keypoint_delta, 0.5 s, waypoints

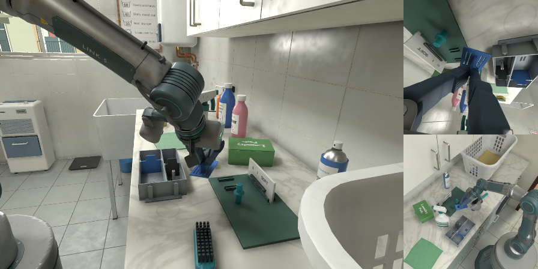R 10 270 536, 20 80 56, -95 1 32, 4. Base. Camera 395, 1 35 94, 100 -2 0

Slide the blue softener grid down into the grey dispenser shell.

R461512551416501516424500492 B500500500
